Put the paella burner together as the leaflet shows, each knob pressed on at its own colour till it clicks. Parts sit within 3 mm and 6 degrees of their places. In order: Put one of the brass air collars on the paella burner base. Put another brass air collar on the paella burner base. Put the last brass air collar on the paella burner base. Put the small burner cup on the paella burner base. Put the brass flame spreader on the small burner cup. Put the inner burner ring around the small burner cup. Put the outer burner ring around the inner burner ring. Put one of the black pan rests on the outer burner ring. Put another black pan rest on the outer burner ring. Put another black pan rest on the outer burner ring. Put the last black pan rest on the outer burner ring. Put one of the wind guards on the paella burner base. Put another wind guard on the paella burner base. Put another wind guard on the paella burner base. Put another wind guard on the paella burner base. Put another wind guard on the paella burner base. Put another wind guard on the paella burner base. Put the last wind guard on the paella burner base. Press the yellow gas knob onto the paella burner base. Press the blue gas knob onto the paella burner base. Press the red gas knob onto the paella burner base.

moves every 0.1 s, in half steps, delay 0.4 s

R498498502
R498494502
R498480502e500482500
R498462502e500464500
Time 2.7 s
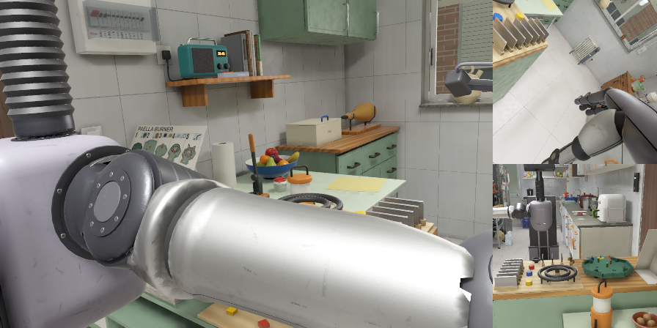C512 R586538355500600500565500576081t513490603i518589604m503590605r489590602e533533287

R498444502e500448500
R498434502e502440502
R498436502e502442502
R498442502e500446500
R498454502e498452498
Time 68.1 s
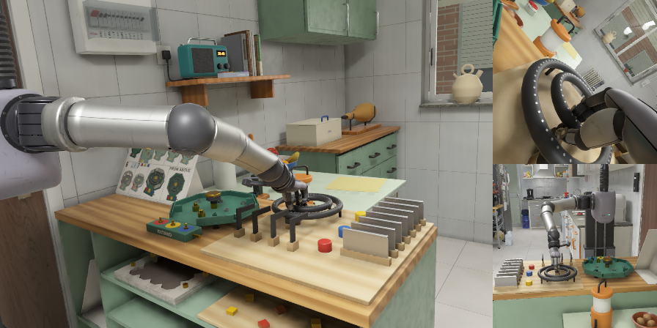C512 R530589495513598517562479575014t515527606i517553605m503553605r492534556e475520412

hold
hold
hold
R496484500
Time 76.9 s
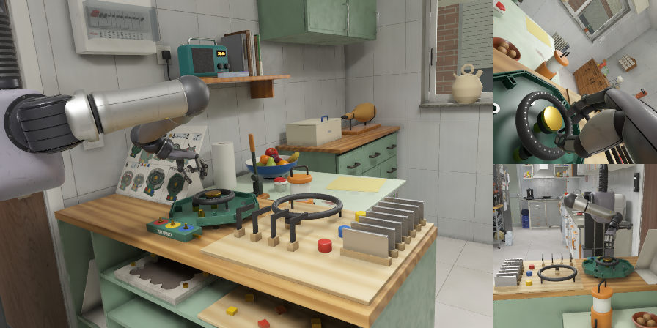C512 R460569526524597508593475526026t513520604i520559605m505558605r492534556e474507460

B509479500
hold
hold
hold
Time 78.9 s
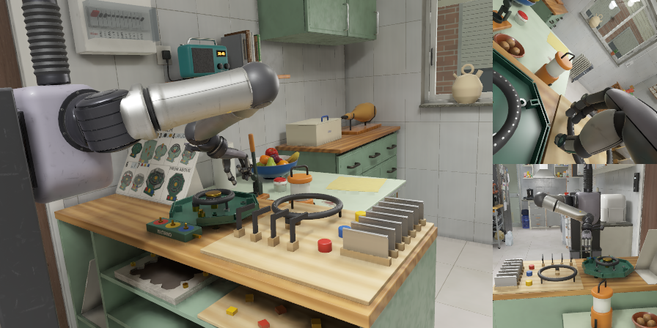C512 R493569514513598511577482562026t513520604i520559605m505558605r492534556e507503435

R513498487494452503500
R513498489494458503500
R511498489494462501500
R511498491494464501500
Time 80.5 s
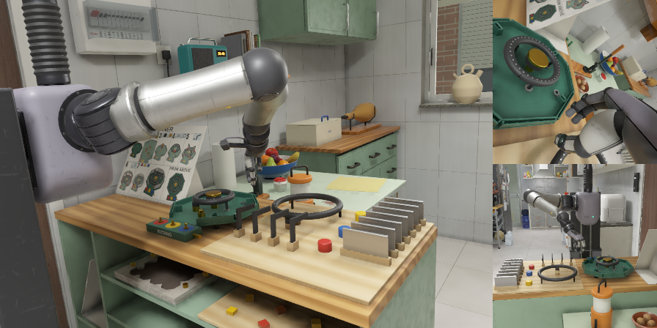C512 R502569506499600501491499600026t513520604i520559605m505558605r492534556e509499414

R511498487492452497500
R513498487492446495500e504522520
R515498485492442495500
R516500483491436493500
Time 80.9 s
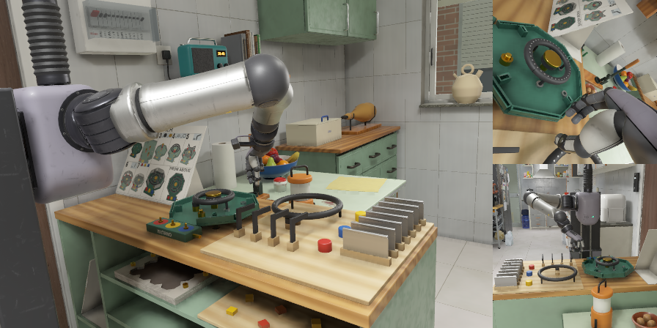C512 R504569505501600497470503595026t513520604i520559605m505558605r492534556e509502414

R516500481491432491500
R516498481491428489500
R518498480493428489500
R518498478493426489500
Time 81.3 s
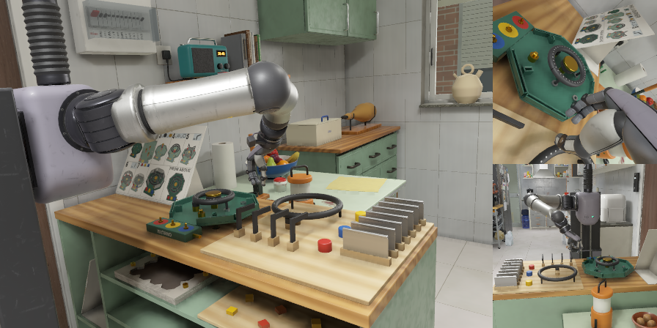C512 R506569502504600493444508582026t513520604i520559605m505558605r492534556e510505417

R520500478495426487500
R520498478495424486500e498502526
R520500478497424486500
R518500476499424486500
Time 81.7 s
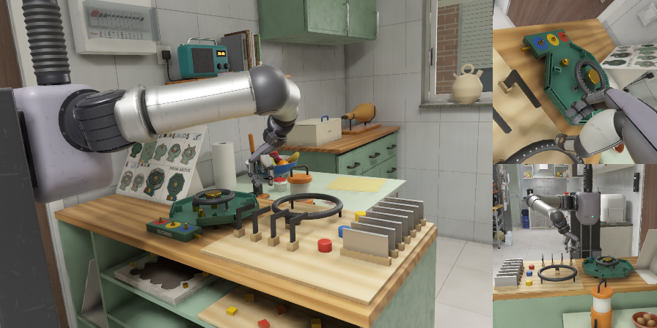C512 R510569499513599492416515553026t513520604i520559605m505558605r492534556e510506423

R518500476499424486500
R520502476501424486500
R520504476503426486500
R520508476505426488500
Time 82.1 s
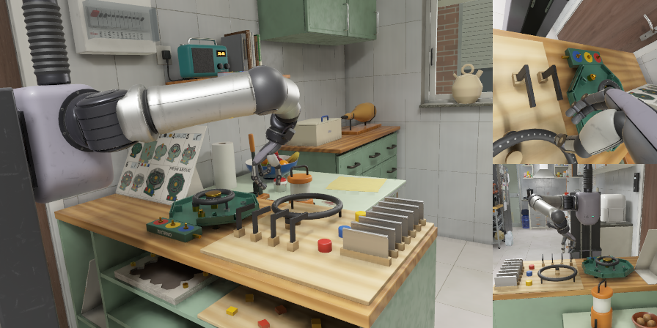C512 R514569495523597497403523512026t513520604i520559605m505558605r492534556e509506427

R521512474505426488500e502504478
R521518474505426488500e504510478
R520522476507430489500
R518528482507442493500
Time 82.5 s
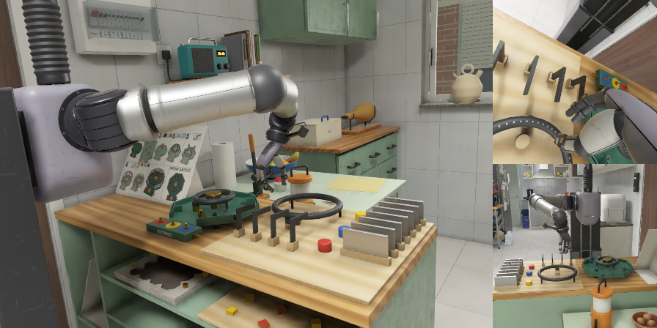C512 R518570492529595510410531470026t513520604i520559605m505558605r492534556e509505428

R513530485505456494500
R507524493502474496500
hold
hold
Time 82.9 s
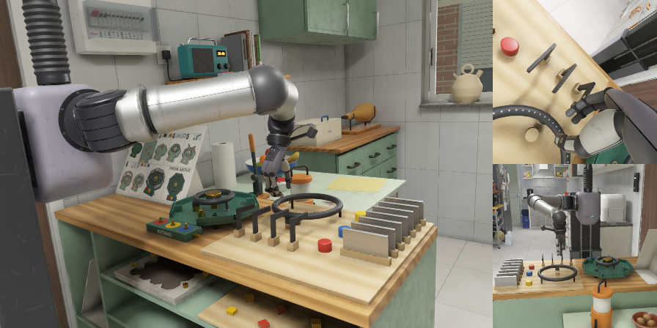C512 R522573488527593526432538437026t513520604i520559605m505558605r492534556e509506424

hold
hold
hold
R496510500502498500500
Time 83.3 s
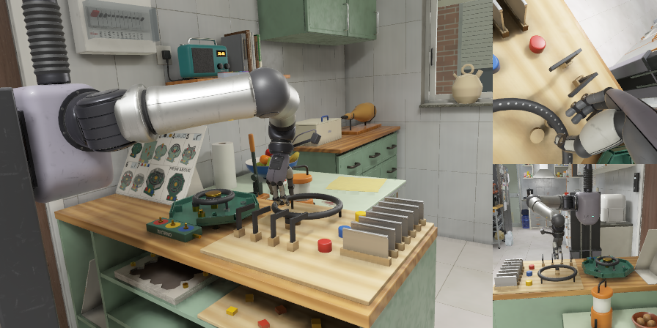C512 R524577486524591533447541425026t513520604i520559605m505558605r492534556e510507422

R496522500
R496534500
R498538500
R498540502500500500500
R498538502
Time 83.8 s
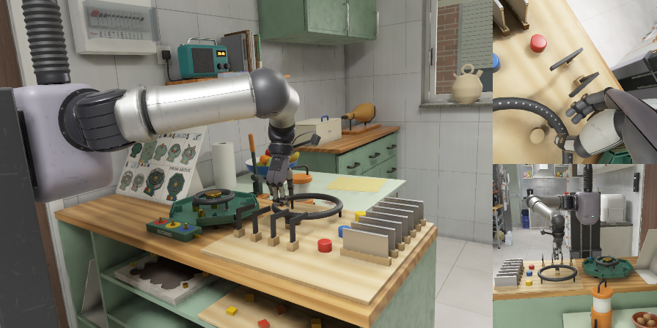C512 R524578486523591533448541425026t513520604i520559605m505558605r492534556e510507422

R498532500
R498528500
R496522500
R496518500
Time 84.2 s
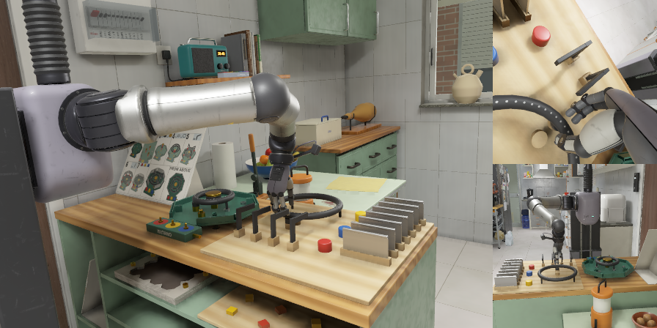C512 R524585486523591534448541425026t513520604i520559605m505558605r492534556e510509423

R498512500
R498508500
R498504502
hold
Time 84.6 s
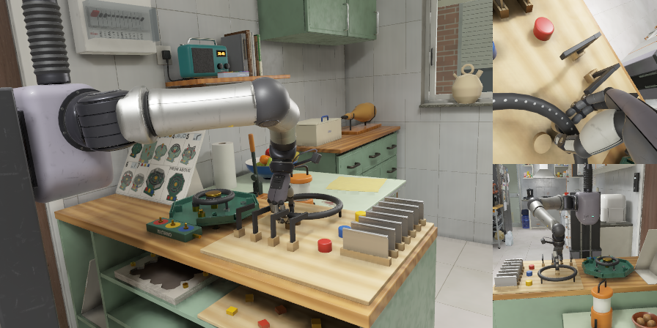C512 R524590486523591534448541425026t513520604i520559605m505558605r492534556e510511425

hold
hold
hold
Rt500506500i498494500m498494500
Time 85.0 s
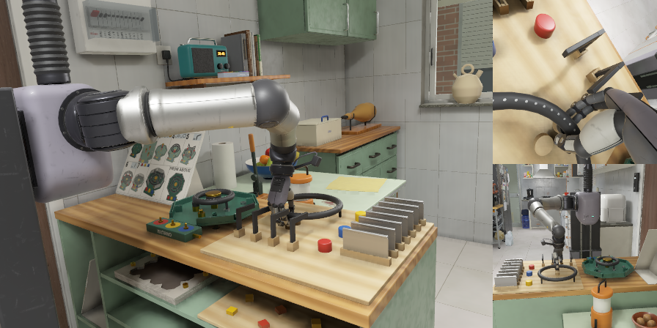C512 R524591486523591534448541425026t513520604i520559605m505558605r492534556e510512425

Rt503522496i498492500m498493500
Rm499494500
Rt503524494i499492499m500494499
Rt503527491i498489498m501491498
Rt503530488m501489497
Rt503532486m501488497
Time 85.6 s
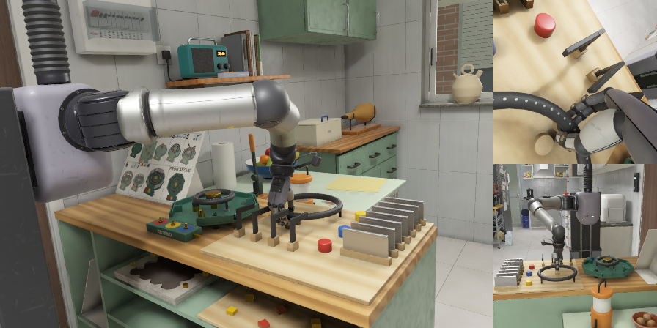C512 R524591486523591534448541425018t513525605i519556606m503555606r492534556e510512425

Ri499487497
R498504498
Ri499486497
hold
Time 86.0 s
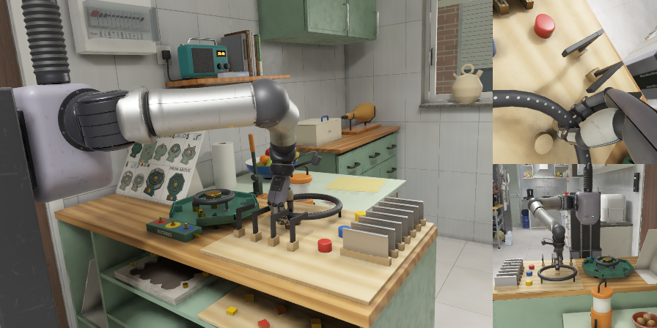C512 R523591487523591534448541425015t514529605i518558607m503556607r492534556e510512425

hold
R498506498
R498506498502500498500
R498504498504500496500
R498500498
R498490498e501502486
R498482498
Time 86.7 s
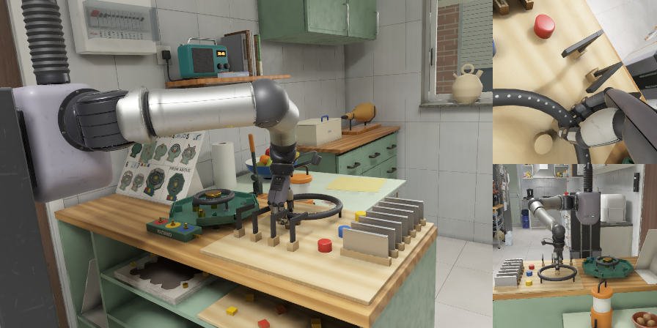C512 R523590487523591533448540425015t514530605i517558607m503556608r492534556e510512426

R498472498
R498468500
R496474500
R496480502
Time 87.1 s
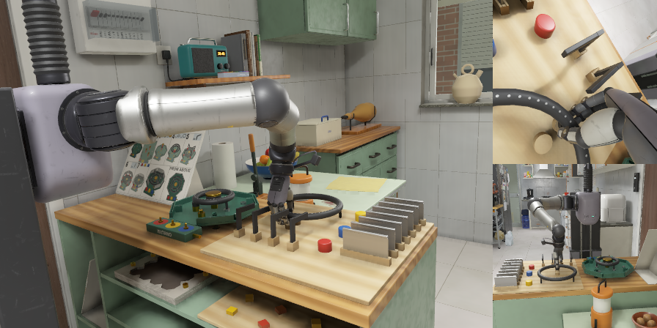C512 R523590486523591535448542425015t514530605i517559607m503556608r492534556e510512424

hold
R498492500
R498496500502500496500
hold
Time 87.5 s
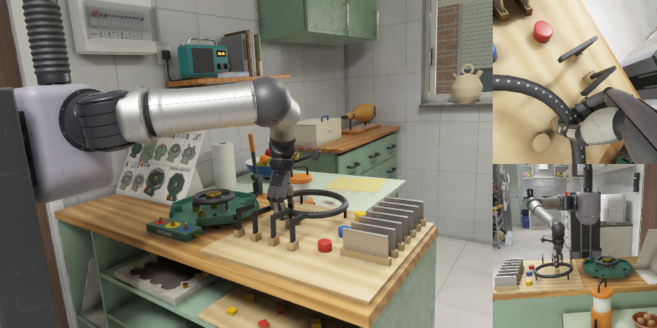C512 R524587486523591535448542425013t518532605i517561608m503556608r492534556e510511423

hold
hold
R496482500
R494468501
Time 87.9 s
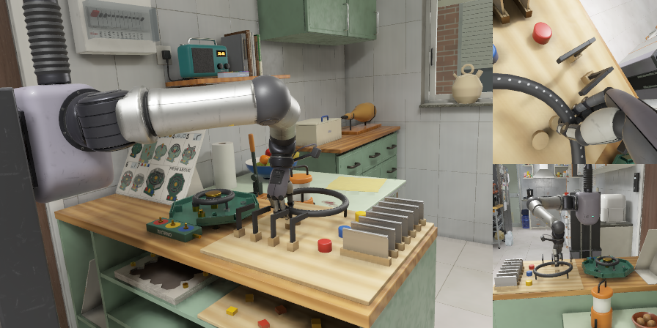C512 R524586486523591535448542425013t518532605i517561608m503556608r492534556e510510423

R484448505502498498500
R469432509500492498500
R446428519500486498500
R425428529498480496500e496476518
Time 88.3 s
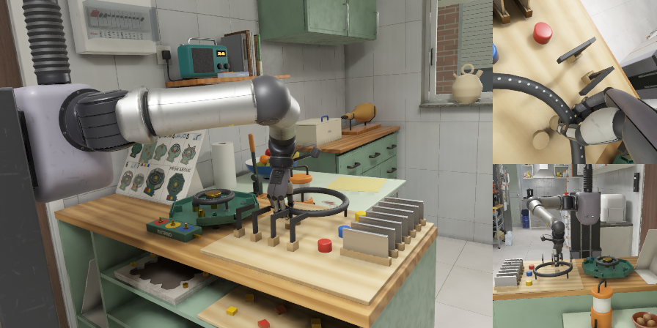C512 R524585486524591535448542426013t518532605i517561608m503556608r492534556e510510423

R406440536498476496500e495480528
R398450539498472496500e493478537
R394460540498472498500
R390468542498470498500
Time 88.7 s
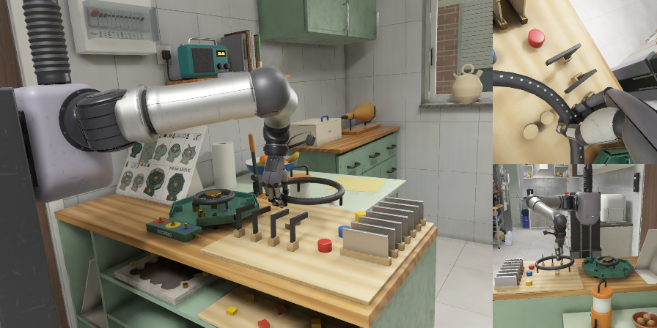C512 R520576488522591536451542424013t519533605i517561608m503556608r492534556e510506422

R390478542498470498500
R388486542498470496500e479488570
R388494542498470496500
R388504542498470496500
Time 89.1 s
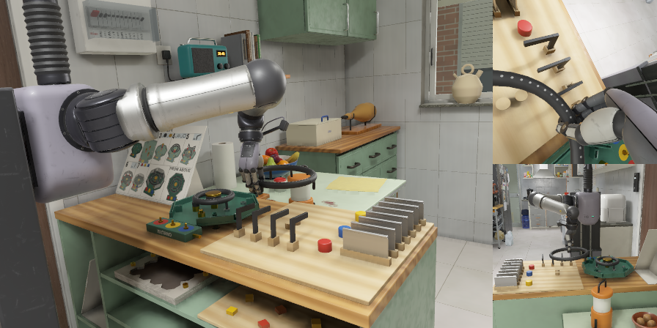C512 R503568494518591537463541417013t519533605i517561608m503556608r492534556e508502428

R392518542498470498500
R396532541498472498500e464514581
R415548532500478498500
R434556524500484498500
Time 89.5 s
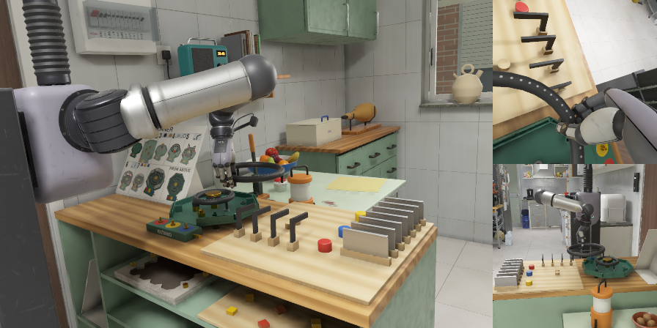C512 R485565501513592538479540411013t519533605i517561608m503556608r492534556e505499439

R461554514502490498500
R479544506
R490526501
R496510500
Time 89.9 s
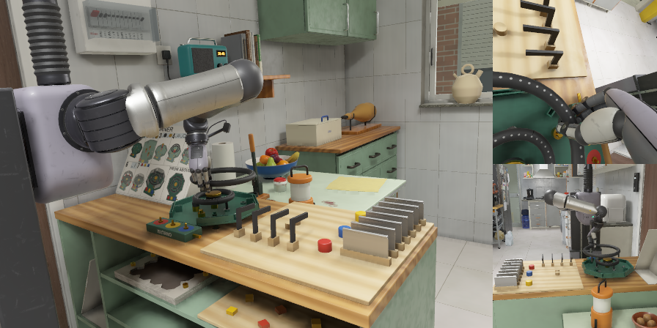C512 R468570508507593537495538407013t519533605i517561608m503556608r492534556e499501453

hold
hold
hold
R496504498504498498500
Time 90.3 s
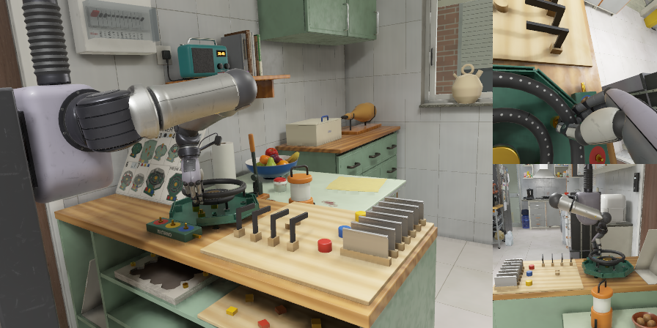C512 R463579510506593537499537407013t519533605i517561608m503556608r492534556e496505459

R496510498504496498500
R494514497
R494514499502496498500
R494510499
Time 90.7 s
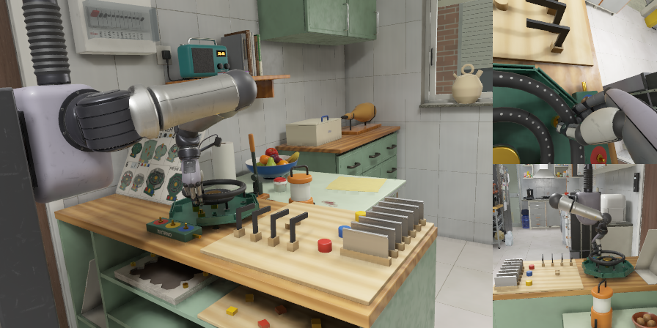C512 R463579510506593537499538407013t519533605i517561608m503556608r492534556e496505459

hold
hold
R498496500504500498500
hold
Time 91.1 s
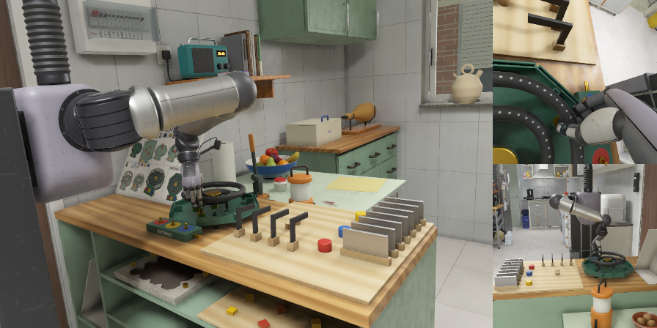C512 R462582510505592538501538408013t519533605i517561608m503556608r492534556e496506459

hold
hold
hold
R498498500
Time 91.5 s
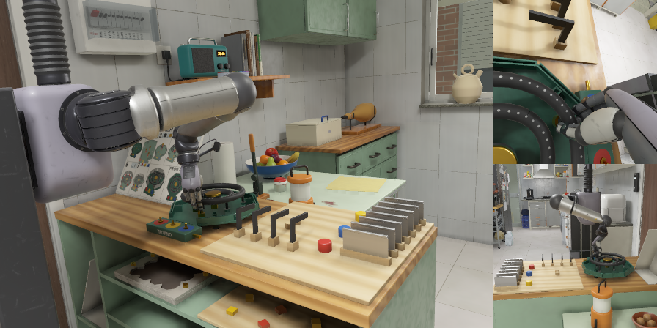C512 R462583510505592538501538408013t519533605i517561608m503556608r492534556e496507460

R498502500
R496506500
R496510498
R498510498
R498510498e500514502
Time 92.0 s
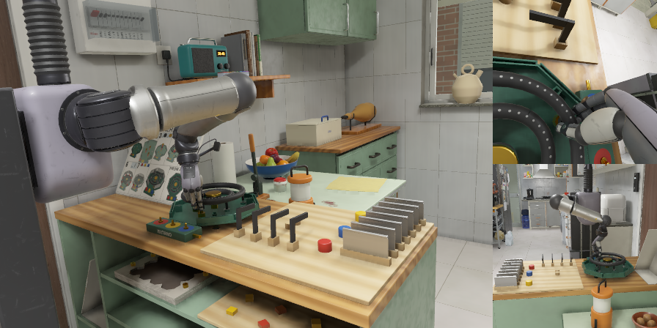C512 R462583510505592539501539408013t519533605i517561608m503556608r492534556e496506460

R498506500
R498502500
hold
hold
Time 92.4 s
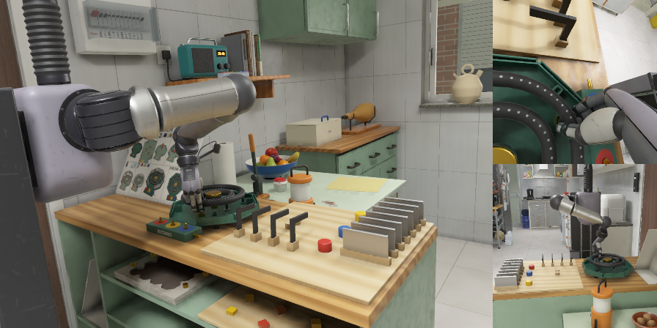C512 R462585510505592539501539408013t519533605i517561608m503556608r492534556e496507460

R498500500500500500500t498515495i500492499m501494498
Rt500501500i500499500m500499500
Rt500499500i500502500m500502500
Rt500498500i499503500m500503500
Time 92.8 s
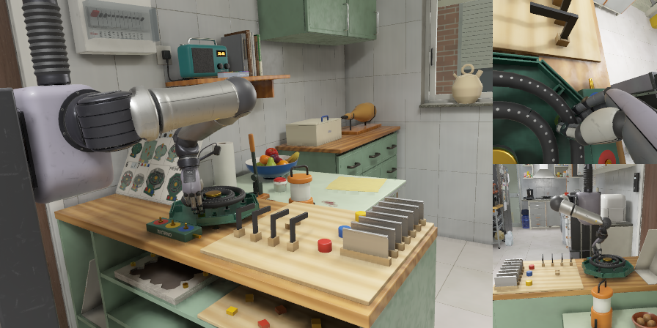C512 R462586510505592539501539408013t519533605i517561608m503556608r492534556e496509460

Rt499497499i499504499m500505500
Rt498490499i500505498m500507499
Rt495489499i502501498m501508498
Rt495492499i503496499m502503498
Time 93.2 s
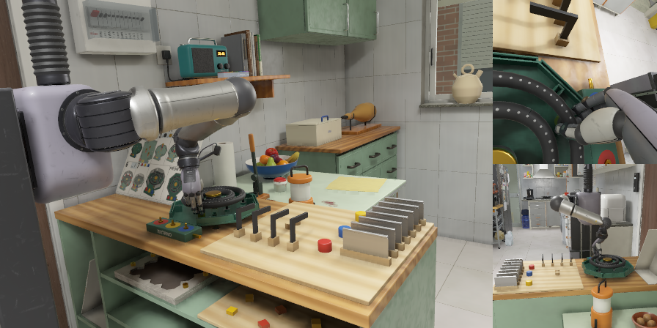C512 R462586510505592538501538408016t520530606i517562608m503556608r492534556e496509460

Rt495494500i503493500m502497499
Rt496495500i502494500m502495500
Rm501496500
Rt498496500i500497499
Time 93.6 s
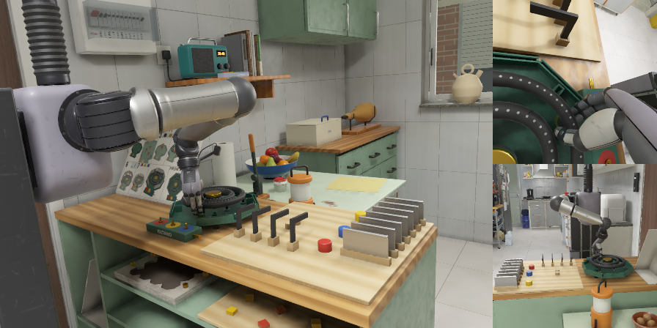C512 R462586510505592539501539408027t517525604i517566606m503562607r492534556e496509460

Ri500496499
R498498502
R498488502t500498501i500496499
R498472502
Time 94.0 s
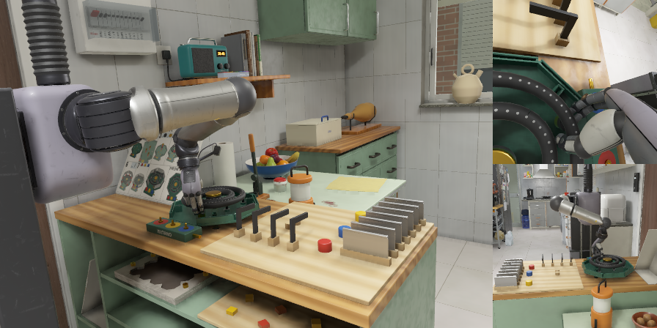C512 R462586510505592539501539408027t512520604i520561606m505559606r492534556e496509460

R500460500t501499501i500496499
R500460500500502500500
R502464498498506498500t502502500
R505474494498510498500i499497500
R511480489496514498500t501502500i499501501
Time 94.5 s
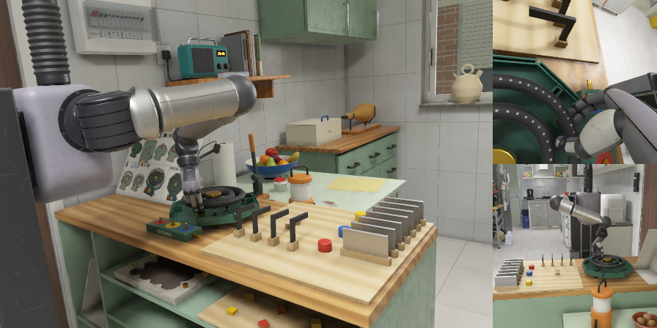C512 R462584510505592539501539408028t511518605i520559605m505559606r492534556e496508460

R518482484496520500500i500502501
R526482474494530499500e517494473
R535484467492542497500e521498466
R546484458490554497500
